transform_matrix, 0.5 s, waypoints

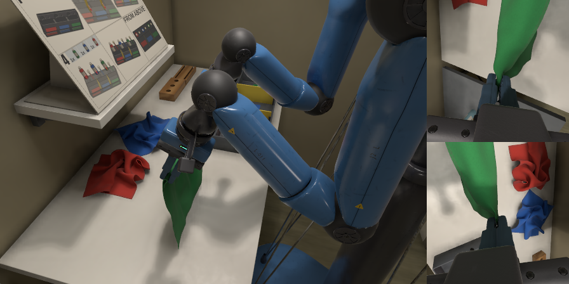R 403 -31 249, 40 0 -92, 92 0 40, 4. L 404 186 249, 40 0 -92, -92 1 -40, 8. Base. Camera 213 625 704, 17 -77 -62, -97 -24 3
right matrix: 0.003 0.915 0.403 0.403 1.000 -0.002 -0.004 -0.031 -0.003 0.403 -0.915 0.249; gripper: 0.004
left matrix: -0.006 -0.916 0.402 0.404 -1.000 0.007 0.000 0.186 -0.003 -0.402 -0.916 0.249; gripper: 0.008
base: 0.000 0.000 0.000

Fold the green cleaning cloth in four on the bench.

right matrix: 0.010 0.943 0.333 0.437 1.000 -0.009 -0.003 -0.035 0.000 0.333 -0.943 0.213; gripper: 0.000
left matrix: -0.007 -0.942 0.335 0.438 -1.000 0.007 0.000 0.189 -0.002 -0.335 -0.942 0.214; gripper: 0.005
